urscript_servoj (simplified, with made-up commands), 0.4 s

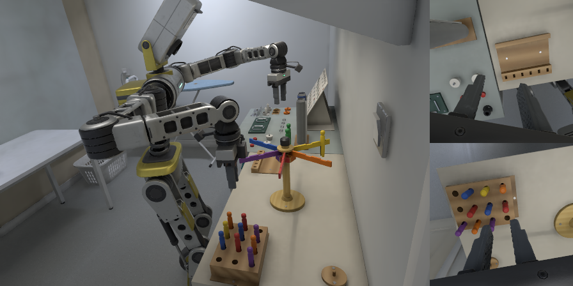R joints 84 102 -83 125 -88 90 -144, 283 -423 220, 0 0 -100, 22 98 0, 25. L joints 97 22 -88 76 95 -96 -168, 516 98 282, 1 0 -100, -66 -75 0, 45. Torso joints 466. Base. Camera 301 -1077 628, -7 91 -40, 99 2 -13
right: servoj([1.4654, 1.7726, -1.4437, 2.1769, -1.5437, 1.5758, -2.5166])
right: rq_move(197)
left: servoj([1.6973, 0.3909, -1.5304, 1.3219, 1.6593, -1.6803, -2.9280])
left: rq_move(152)
set_torso([0.466])
set_base([0.000, 0.000, 0.0000])

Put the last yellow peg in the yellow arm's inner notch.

right: servoj([1.3586, 1.8850, -1.6802, 2.1814, -1.7043, 1.2792, -2.5339])
left: servoj([1.6967, 0.3907, -1.5310, 1.3224, 1.6582, -1.6793, -2.9276])
set_torso([0.467])
set_base([0.000, 0.000, 0.0003])
